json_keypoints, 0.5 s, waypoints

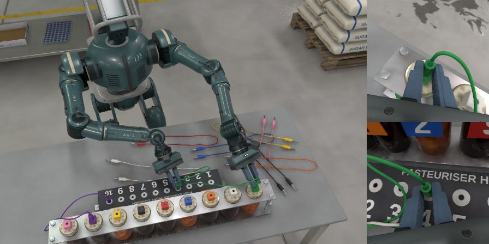R 630 28 886, 70 11 -70, 15 -99 0, 14. L 795 267 1004, 79 12 -61, 16 -99 1, 14. Base. Camera 1255 -203 2050, -60 25 -76, 39 92 -1
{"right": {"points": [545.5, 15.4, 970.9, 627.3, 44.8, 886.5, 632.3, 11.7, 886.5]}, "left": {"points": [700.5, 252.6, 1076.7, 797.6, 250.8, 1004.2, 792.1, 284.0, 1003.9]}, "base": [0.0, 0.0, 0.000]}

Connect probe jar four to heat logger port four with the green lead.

{"right": {"points": [545.7, 15.2, 975.1, 628.3, 38.1, 890.5, 631.3, 18.3, 890.5]}, "left": {"points": [701.1, 251.2, 1081.4, 796.5, 256.5, 1008.1, 793.2, 276.2, 1008.0]}, "base": [-0.1, -0.1, 0.000]}
